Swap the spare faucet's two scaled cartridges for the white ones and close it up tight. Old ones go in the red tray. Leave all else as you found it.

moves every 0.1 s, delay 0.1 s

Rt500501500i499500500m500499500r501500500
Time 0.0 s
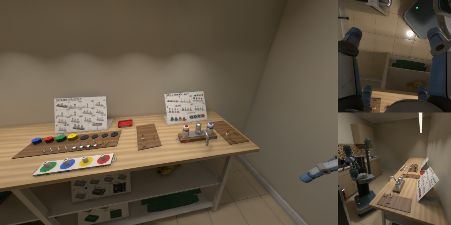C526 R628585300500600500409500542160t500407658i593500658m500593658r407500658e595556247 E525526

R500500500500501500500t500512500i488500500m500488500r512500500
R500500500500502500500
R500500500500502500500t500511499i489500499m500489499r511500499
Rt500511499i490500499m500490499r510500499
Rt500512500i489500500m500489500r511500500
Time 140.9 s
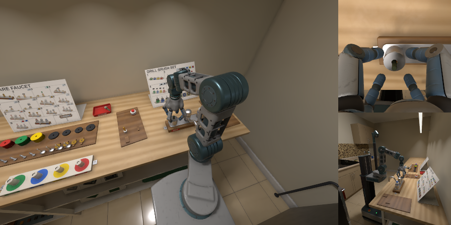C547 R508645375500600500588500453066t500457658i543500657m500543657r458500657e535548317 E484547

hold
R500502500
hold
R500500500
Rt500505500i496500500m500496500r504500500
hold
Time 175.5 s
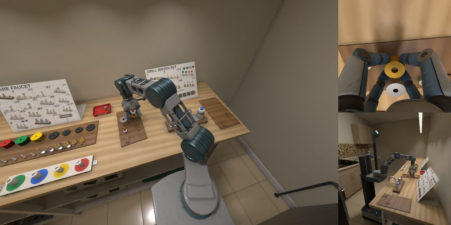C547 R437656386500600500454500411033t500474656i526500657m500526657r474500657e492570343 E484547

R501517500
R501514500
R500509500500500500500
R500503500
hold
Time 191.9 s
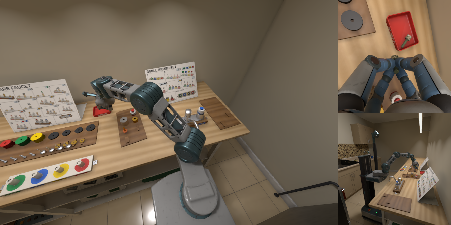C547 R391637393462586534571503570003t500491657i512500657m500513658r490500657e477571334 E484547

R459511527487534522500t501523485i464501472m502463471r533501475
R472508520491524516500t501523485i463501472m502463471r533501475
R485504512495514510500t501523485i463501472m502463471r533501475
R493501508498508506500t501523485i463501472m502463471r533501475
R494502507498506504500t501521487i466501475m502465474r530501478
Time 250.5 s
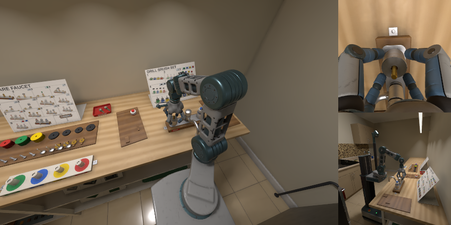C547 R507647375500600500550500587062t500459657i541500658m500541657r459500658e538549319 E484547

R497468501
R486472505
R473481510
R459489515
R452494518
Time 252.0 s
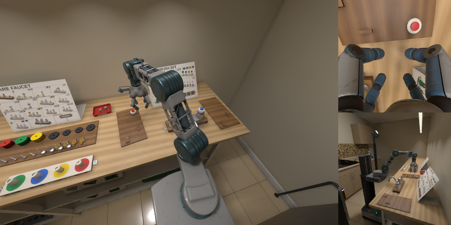C547 R449636397501600499547500588063t500459657i541500658m500541657r459500658e495563343 E484547

R459526515
R468530512
R482525508
R493516504e497511504
hold
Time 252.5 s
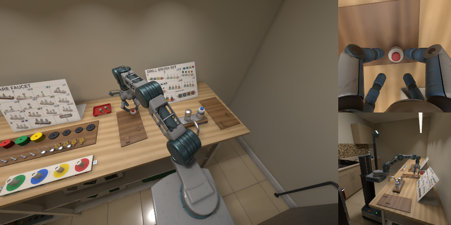C547 R430648404501600499547500588063t500459657i541500658m500541657r459500658e478579350 E484547

hold
R500500500
hold
R500503500
R500514500
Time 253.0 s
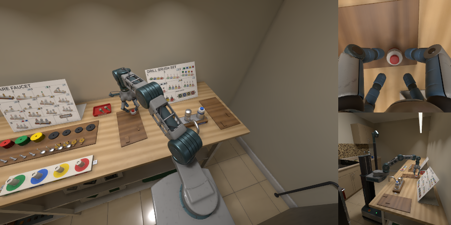C547 R430650404500600500547500588063t500459657i541500658m500541657r459500658e478579351 E484547

R500526500
R501530500
R500527500
R500516500
hold
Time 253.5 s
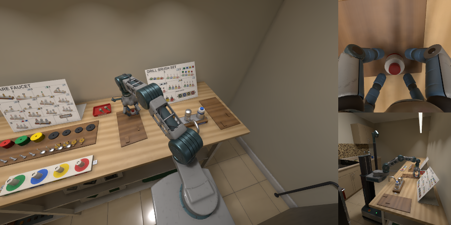C547 R430661404500600500547500588063t500459657i541500658m500541657r459500658e478582352 E484547

hold
hold
hold
hold
Rt500505500i495500500m500495500r505500500
hold
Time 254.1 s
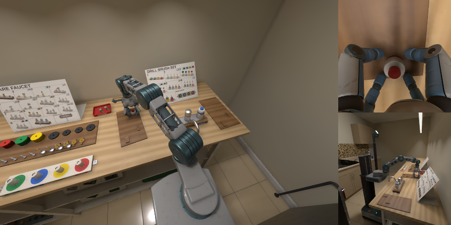C547 R430663404500600500547500588063t500459657i541500658m500541657r459500658e478582352 E484547

Ri495500500r505500500
Rt500505500i495500500m500495500r505500500
Ri495500500m500495500r505500500
Rt500504500i495500500r505500500
Rt500505500i495500500m500495500r505500500
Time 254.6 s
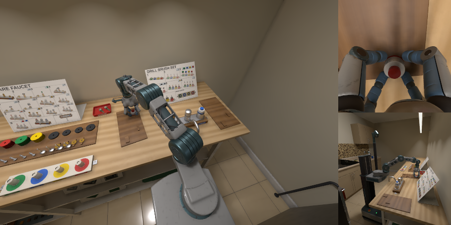C547 R430663404500600500547500588047t500467657i533500657m500533657r467500658e478582352 E484547

Ri495500500m500496500r505500500
Rt500505500i495500500m500496500r505500500
Rt500505500i495500500m500496500r505500500
Rt500501500i499500500m500499500r502500500
Rt500509496i485500493m500486494r516500493
Rt500518491i471500484m500472485r529500484
Rt500525486i462500476m500463477r538500476
R500495500t500523487i463500477m500464478
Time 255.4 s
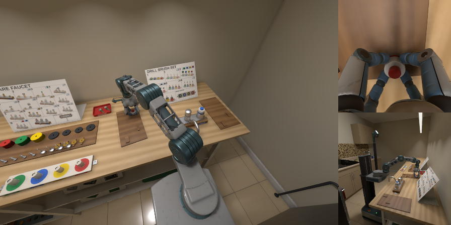C547 R430663404500600500547500588035t500474657i527500657m500528657r473500658e478582352 E484547

R500485500
R500475500
R500469499
R505463497
R515457494
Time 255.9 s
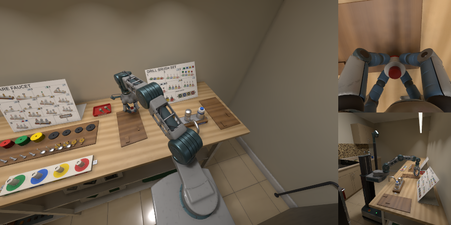C547 R430654404500600500547500588034t500474656i526500657m500527657r474500657e478580351 E484547

R529458490
R539465486
R546474483
R550481481
R552485480e547475480
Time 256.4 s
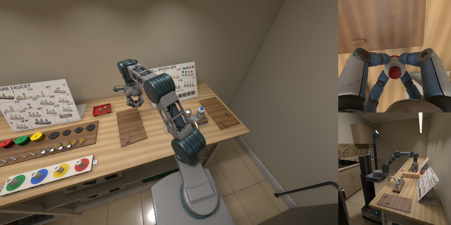C547 R445635398500600501547499588034t500474656i526500657m500527657r474500657e493564344 E484547

R552488480
R553492480
R553494480
R553496480
R554498480
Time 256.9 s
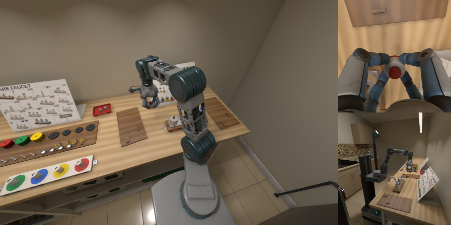C547 R472629388500600501547499588034t500474656i526500657m500527657r474500657e516553331 E484547

R553500480
R553502480
R549507482
R542512484
R529513489
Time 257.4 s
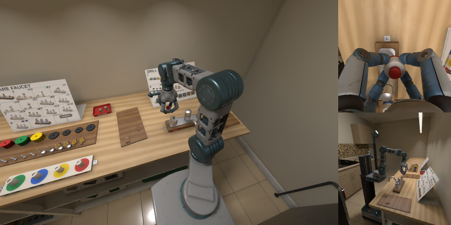C547 R500630378500600501547499588034t500474656i526500657m500527657r474500657e536548317 E484547

R514510495
R503506499
hold
hold
Rt500522489
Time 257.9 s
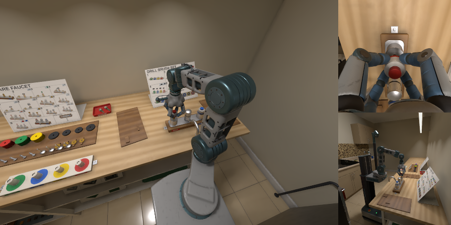C547 R507635375500600500547500588034t500474656i526500657m500527657r474500657e540548314 E484547

hold
R500501500
R500504500
R500506500
R500507500
R500506499
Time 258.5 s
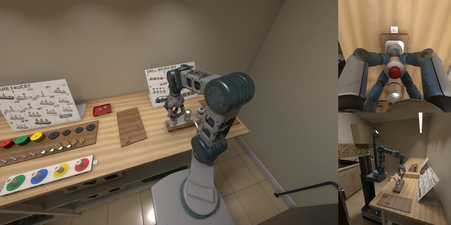C547 R507636375500600500547500588034t500474656i526500657m500527657r474500657e540548315 E484547

hold
hold
hold
R500507500
R500513501
